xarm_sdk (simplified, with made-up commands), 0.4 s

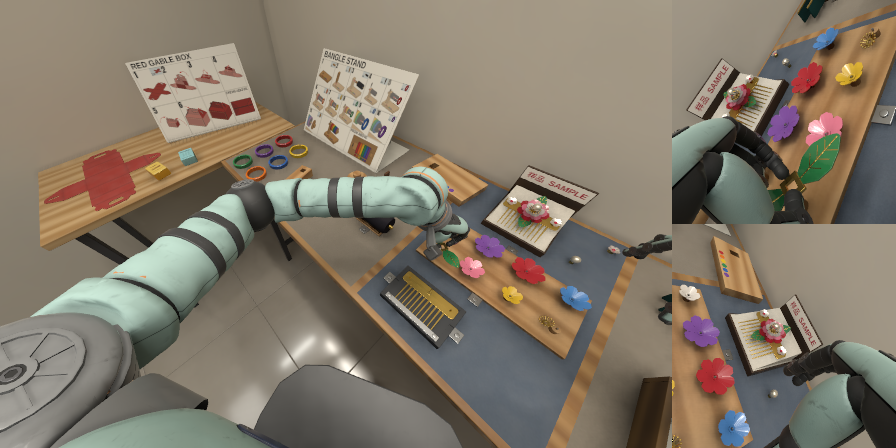R 421 -330 994, 0 0 -100, 100 0 0, 81, tips 13 -10 103, 18 89 104, 3 90 105. L 482 -86 882, 1 -1 -100, -56 83 -1, 6, tips 15 -25 91, 15 -51 92, 5 -37 54. Base. Camera 163 26 1315, 57 24 -79, 32 -94 -6
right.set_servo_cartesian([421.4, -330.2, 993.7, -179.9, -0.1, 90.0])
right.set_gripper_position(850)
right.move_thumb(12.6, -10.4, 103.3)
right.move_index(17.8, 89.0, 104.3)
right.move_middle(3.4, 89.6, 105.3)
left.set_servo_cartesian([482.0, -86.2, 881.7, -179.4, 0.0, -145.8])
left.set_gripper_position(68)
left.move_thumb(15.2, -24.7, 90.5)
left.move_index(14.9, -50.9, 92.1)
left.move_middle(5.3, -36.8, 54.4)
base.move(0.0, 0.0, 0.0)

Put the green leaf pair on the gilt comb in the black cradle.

right.set_servo_cartesian([421.3, -330.6, 994.0, -179.9, 0.0, 90.0])
left.set_servo_cartesian([441.1, -86.2, 881.4, -179.1, -0.3, -173.8])
left.set_gripper_position(0)
left.move_thumb(15.4, -29.0, 88.5)
left.move_index(15.5, -46.0, 89.9)
left.move_middle(5.3, -36.8, 54.3)
